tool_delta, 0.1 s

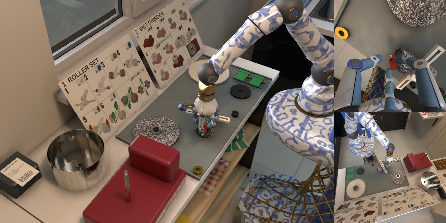R 147 1006 1018, 1 100 0, 30 0 95, 33, tips 0 -27 146, 21 11 147, -21 10 147. Base. Camera 1961, 1 67 74, 100 -1 0

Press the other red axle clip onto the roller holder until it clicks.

R500500500500500500499t500499500i500499500m500500500 B500500500
